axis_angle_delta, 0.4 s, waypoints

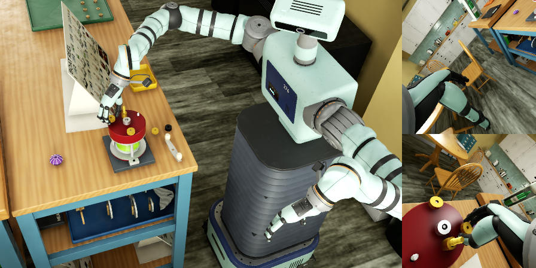R 625 -146 156, -1 -1 -100, 89 46 -2, 24, tips 14 24 103, 20 61 105, 5 60 105. L 356 448 249, 0 0 -100, -100 0 0, 81, tips 13 10 103, 18 -89 104, 3 -90 105. Base. Camera 841 876 1188, -32 -61 -73, -92 39 8

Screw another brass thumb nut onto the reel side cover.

right position: 0.2 0.0 0.1; rotation: 0.01 0.00 1.00 53.3; gripper: 2.4; thumb: -0.2 -0.1 0.1; index: 0.0 -0.1 0.0; middle: 0.0 -0.1 0.0
left position: -0.1 -0.1 0.0
base: 0.0 0.0 0.0
